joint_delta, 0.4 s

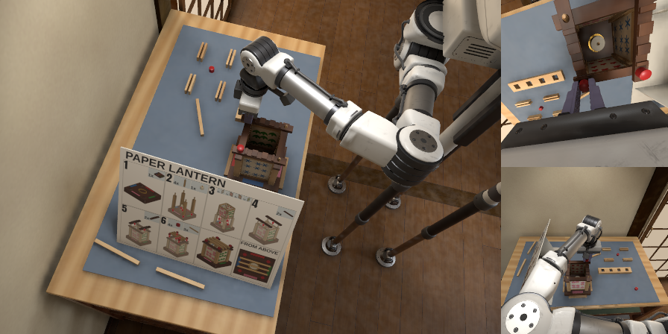R joints -87 102 87 120 -102 -87 -31, 616 185 997, 0 0 -100, 2 100 0, 17. Torso joints 674. Base. Camera 575 753 1852, 1 -44 -90, -97 -21 10

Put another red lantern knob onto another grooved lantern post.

R500500500500500500500515
